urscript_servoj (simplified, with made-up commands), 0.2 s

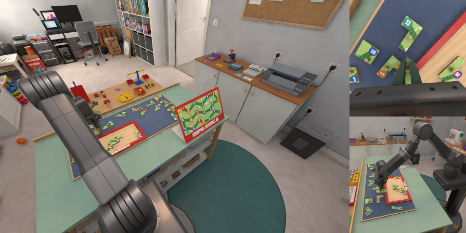R joints -7 64 62 -10 49 59, 722 -14 845, 11 -11 -99, -72 -70 0, 11. Torso joints 492. Base. Head -38 44. Camera -102 -50 1538, 57 -44 -69, -61 -79 0
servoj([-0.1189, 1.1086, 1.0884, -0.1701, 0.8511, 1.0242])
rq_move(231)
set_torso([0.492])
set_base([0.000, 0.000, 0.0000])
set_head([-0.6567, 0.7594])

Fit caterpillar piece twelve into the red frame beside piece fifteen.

servoj([-0.1448, 1.0223, 1.3038, -0.2004, 0.7338, 1.1222])
rq_move(254)
set_head([-0.6539, 0.7596])
